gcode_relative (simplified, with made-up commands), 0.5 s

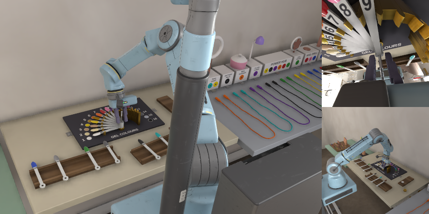R 549 1 856, -37 3 -93, -8 -100 0, 21. Base. Camera -444 513 1679, 68 -48 -56, -53 -84 8

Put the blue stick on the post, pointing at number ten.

G91 G1 X-0.6 Y1.4 Z9.0 A0.0 B0.0 C0.0 S22.0
